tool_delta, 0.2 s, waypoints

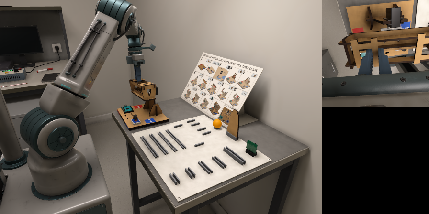R -114 320 1006, 7 99 -13, 40 -15 -90, 11. Base. Camera 1370, 0 43 90, 100 1 0

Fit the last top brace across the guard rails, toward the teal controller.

R500495503493500500489 B500500500
